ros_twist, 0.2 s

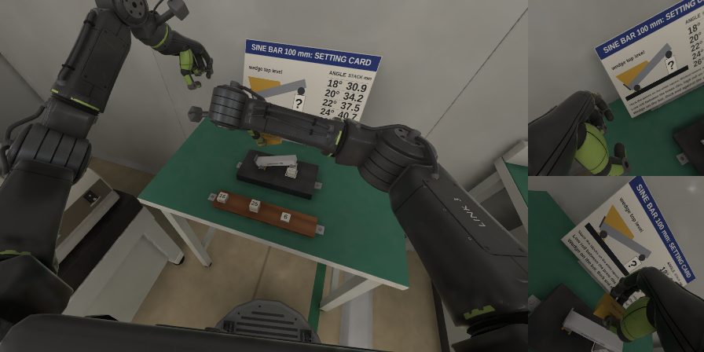R 547 48 947, 13 -27 -95, 97 -15 18, 18, tips 16 29 124, 25 62 126, 6 62 125, -10 43 56, -22 42 51. L 631 221 1046, -7 -24 -97, -97 24 1, 22, tips 16 -21 107, 17 -73 107, 6 -43 74, -10 -40 66, -22 -39 60. Base. Camera 100 10 1331, 62 6 -78, 9 -100 0

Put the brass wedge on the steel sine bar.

right_twist: {linear: {x: -0.008, y: 0.025, z: -0.150}, angular: {x: -0.01, y: 0.00, z: -0.02}}
right_gripper: {position: 0.003}
right_thumb: {thumb_x: 0.000, thumb_y: 0.000, thumb_z: 0.000}
right_index: {index_x: 0.000, index_y: 0.000, index_z: 0.000}
right_middle: {middle_x: 0.000, middle_y: 0.000, middle_z: 0.000}
right_ring: {ring_x: 0.000, ring_y: 0.000, ring_z: 0.000}
right_little: {little_x: 0.000, little_y: 0.000, little_z: 0.000}
left_twist: {linear: {x: 0.001, y: -0.002, z: 0.000}, angular: {x: 0.00, y: 0.00, z: 0.00}}
left_gripper: {position: 0.022}
left_thumb: {thumb_x: 0.000, thumb_y: 0.000, thumb_z: 0.000}
left_index: {index_x: 0.000, index_y: 0.000, index_z: 0.000}
left_middle: {middle_x: 0.000, middle_y: 0.000, middle_z: 0.000}
left_ring: {ring_x: 0.000, ring_y: 0.000, ring_z: 0.000}
left_little: {little_x: 0.000, little_y: 0.000, little_z: 0.000}
cmd_vel: {linear: {x: 0.000, y: 0.000}, angular: {z: 0.00}}
